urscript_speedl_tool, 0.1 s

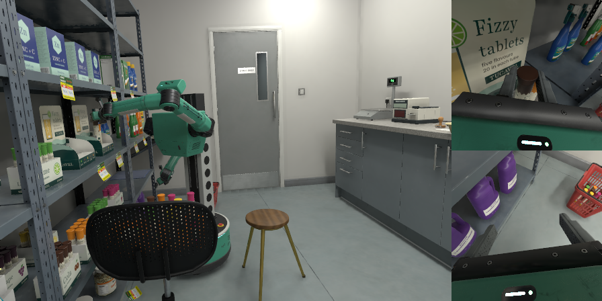R -556 638 2294, -34 57 75, 77 -29 57, 110. L -797 72 1751, -72 27 65, 67 1 74, 33. Base. Camera 1170, -1 17 99, 100 5 0

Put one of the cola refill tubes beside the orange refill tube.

speedl(in_tool([0.000, 0.000, 0.000, 0.00, 0.00, 0.00]), a=5) # right
rq_move(0) # right
speedl(in_tool([-0.001, -0.003, 0.004, 0.00, 0.00, 0.00]), a=5) # left
rq_move(190) # left
set_base([0.000, 0.000, 0.00])
